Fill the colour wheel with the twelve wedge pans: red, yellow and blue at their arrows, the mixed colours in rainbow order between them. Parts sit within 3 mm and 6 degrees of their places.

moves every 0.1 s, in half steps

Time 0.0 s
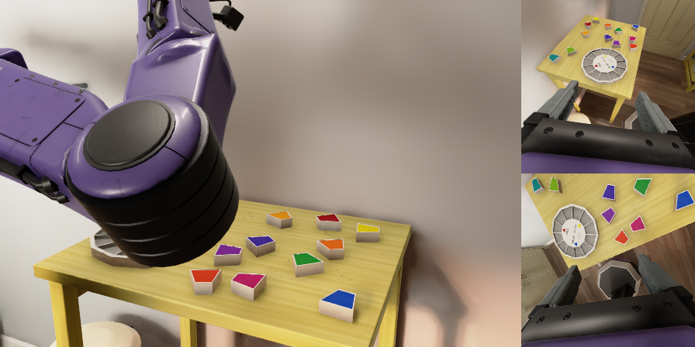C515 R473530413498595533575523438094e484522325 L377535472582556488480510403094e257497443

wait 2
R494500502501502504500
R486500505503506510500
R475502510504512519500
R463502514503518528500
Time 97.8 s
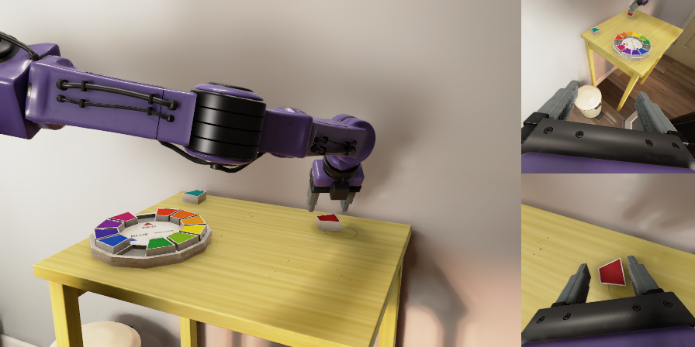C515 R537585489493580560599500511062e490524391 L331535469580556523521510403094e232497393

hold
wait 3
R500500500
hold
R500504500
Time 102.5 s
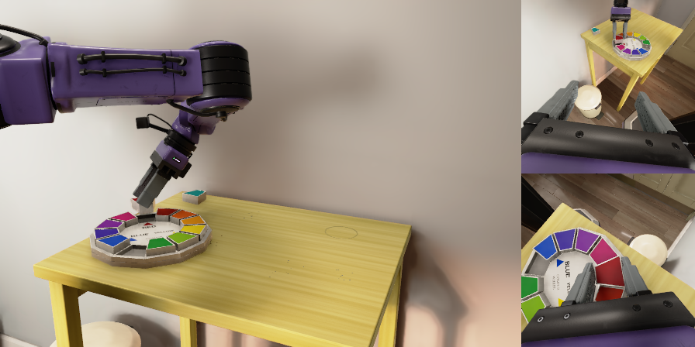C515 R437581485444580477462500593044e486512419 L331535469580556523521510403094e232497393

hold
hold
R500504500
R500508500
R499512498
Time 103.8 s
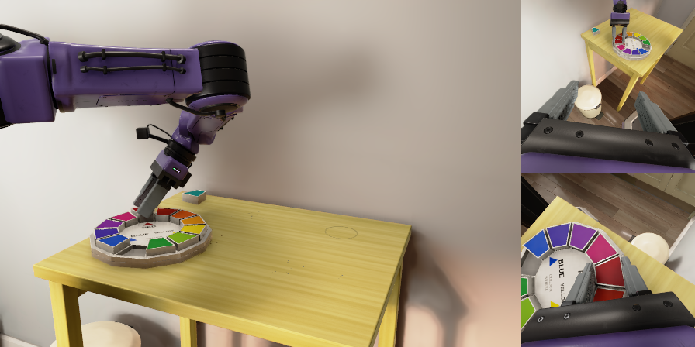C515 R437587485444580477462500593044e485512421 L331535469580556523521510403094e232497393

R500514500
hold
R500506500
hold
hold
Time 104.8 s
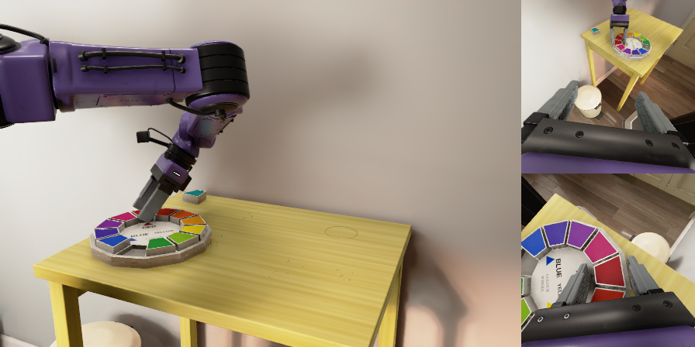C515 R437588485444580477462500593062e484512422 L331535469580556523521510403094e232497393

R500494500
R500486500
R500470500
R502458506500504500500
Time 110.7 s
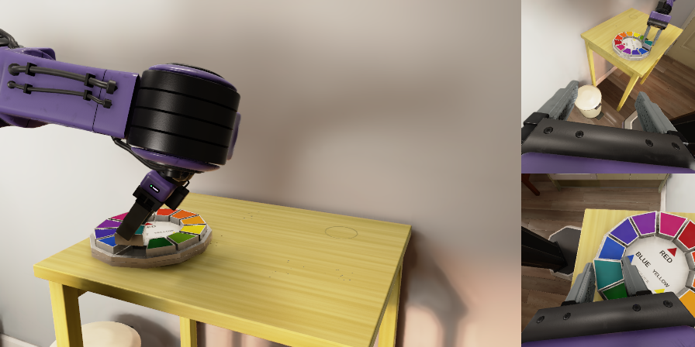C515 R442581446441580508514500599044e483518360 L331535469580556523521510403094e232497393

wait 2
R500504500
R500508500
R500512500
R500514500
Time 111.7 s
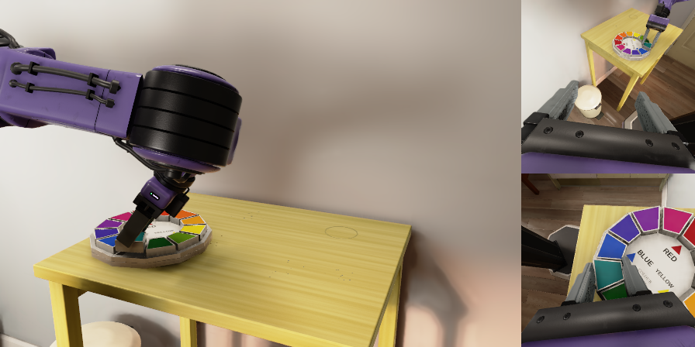C515 R442584445441581508514501599044e484518361 L331535469580556523521510403094e232497393

R500514500
R500516500
R500514500
R500514500
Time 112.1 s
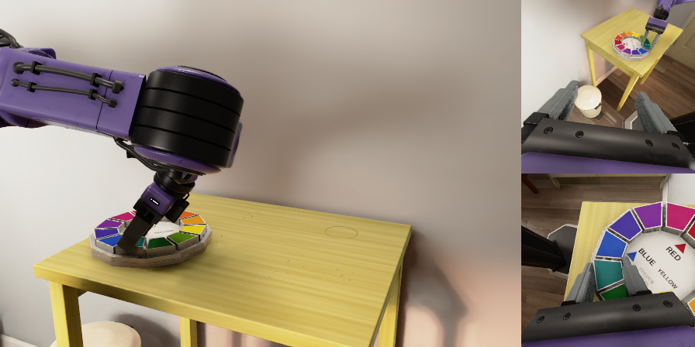C515 R442587445441581508514501599044e484518361 L331535469580556523521510403094e232497393

hold
hold
hold
R500502500500500500523
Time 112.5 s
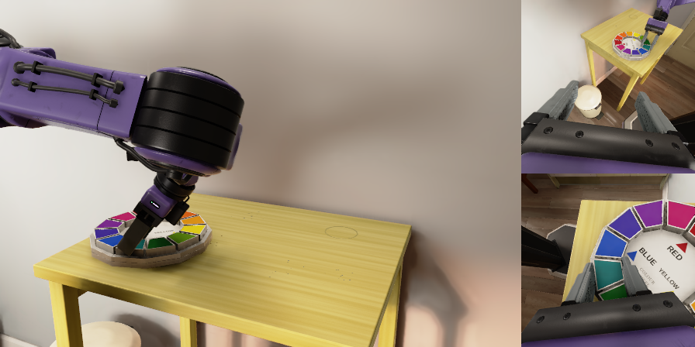C515 R442588445441581508514500599044e484519362 L331535469580556523521510403094e232497393

hold
hold
hold
hold
R500496500
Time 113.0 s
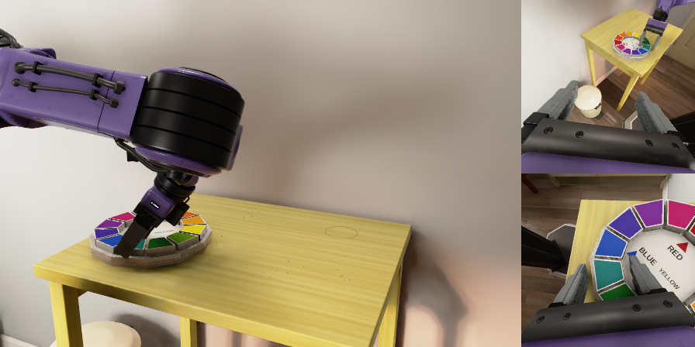C515 R442588446441581508514500599067e484519362 L331535469580556523521510403094e232497393

R500490500
R500470500
R500450500
R503426500
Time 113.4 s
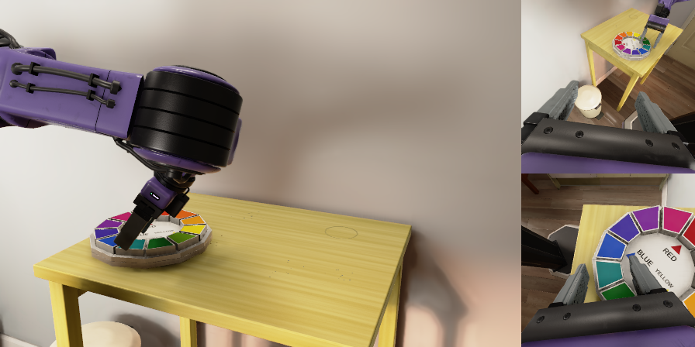C515 R442583446441581508514500599067e484518361 L331535469580556523521510403094e232497393

R505410504
R508400507
R509396509
R505402504e499486496
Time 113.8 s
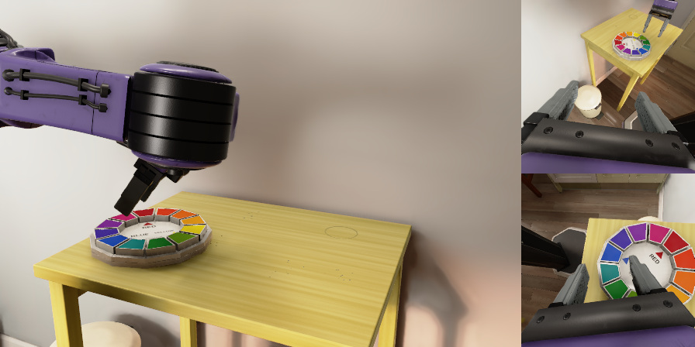C515 R443567447442581508514500599067e483517359 L331535469580556523521510403094e232497393

R499412498
R492434493
R490458493
R491478494
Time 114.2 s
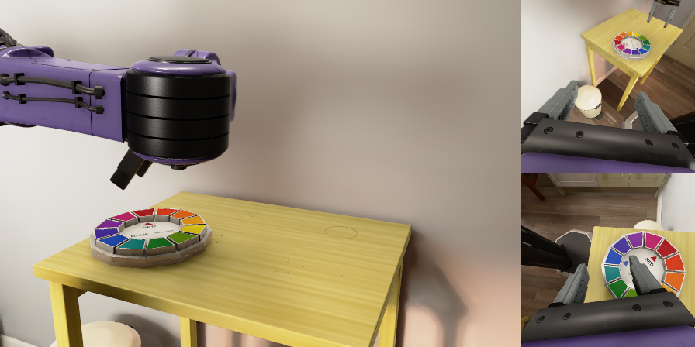C515 R442556446442581508514500599067e482515358 L331535469580556523521510403094e232497393

R495490496
hold
hold
hold
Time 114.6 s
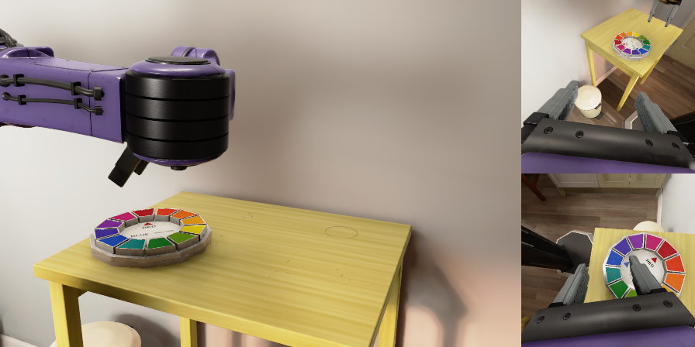C515 R442556445441581508514500599067e482515358 L331535469580556523521510403094e232497393

hold
hold
hold
hold
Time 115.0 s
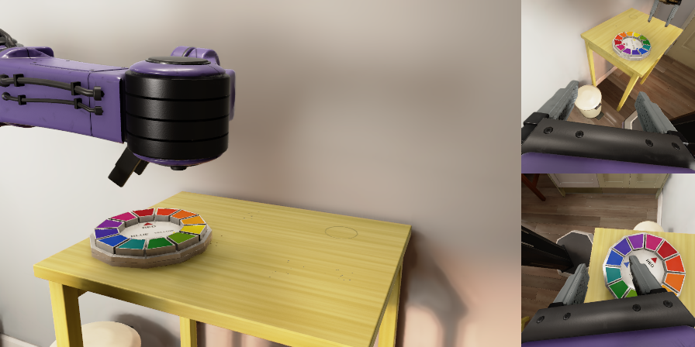C515 R442556445441581508514500599067e482515358 L331535469580556523521510403094e232497393

hold
hold
hold
hold
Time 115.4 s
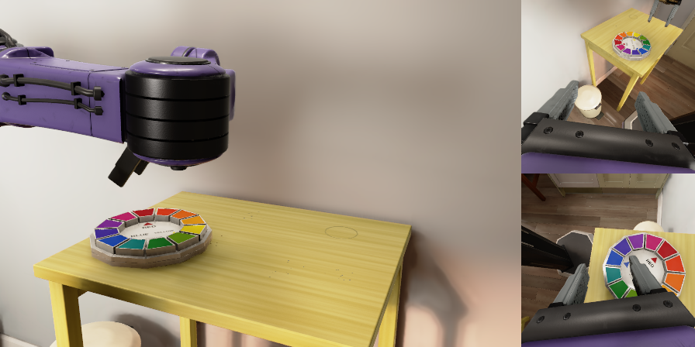C515 R442556445441581508514500599067e482515358 L331535469580556523521510403094e232497393

done
